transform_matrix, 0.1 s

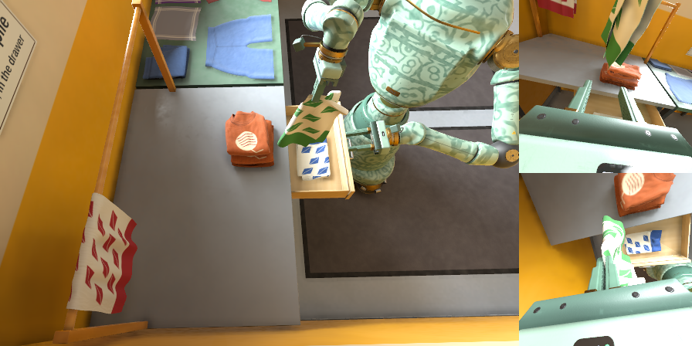R 610 -126 1220, 30 4 -95, -73 -64 -26, 3. L 516 4 986, 64 -74 -21, -75 -66 1, 49. Base. Camera 1126 105 1896, -31 -27 -91, -64 77 -1
right matrix: 0.617 -0.727 0.302 0.610 -0.770 -0.636 0.043 -0.126 0.161 -0.259 -0.952 1.220; gripper: 0.003
left matrix: 0.143 -0.751 0.644 0.516 -0.154 -0.660 -0.735 0.004 0.978 0.005 -0.210 0.986; gripper: 0.049
base: 0.000 0.000 0.000

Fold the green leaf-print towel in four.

right matrix: 0.617 -0.726 0.302 0.611 -0.770 -0.636 0.043 -0.127 0.161 -0.259 -0.952 1.219; gripper: 0.000
left matrix: 0.142 -0.751 0.645 0.516 -0.156 -0.660 -0.735 0.003 0.978 0.004 -0.211 0.986
